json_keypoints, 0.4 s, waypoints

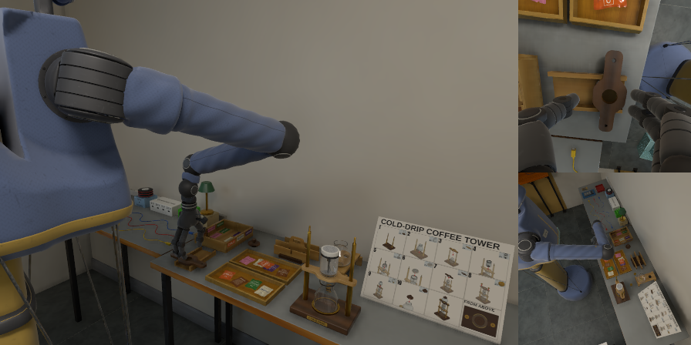R 523 137 75, 1 2 -100, -96 -27 -2, 86, tips 0 -55 177, 15 53 178, -15 53 178. Base. Camera -183 -968 735, 68 69 -25, 71 -70 2
{"arm": {"points": [521.7, 135.5, 195.4, 574.2, 151.5, 76.4, 472.4, 123.2, 74.5], "thumb": [0.0, -55.0, 176.6], "index": [15.2, 53.3, 178.0], "middle": [-15.2, 53.0, 177.8]}, "base": [0.0, 0.0, 0.000]}

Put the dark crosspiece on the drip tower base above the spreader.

{"arm": {"points": [522.1, 144.2, 190.3, 572.7, 159.4, 70.2, 470.6, 130.7, 70.4], "thumb": [0.0, -55.3, 176.6], "index": [15.2, 53.8, 178.0], "middle": [-15.2, 53.3, 177.8]}}
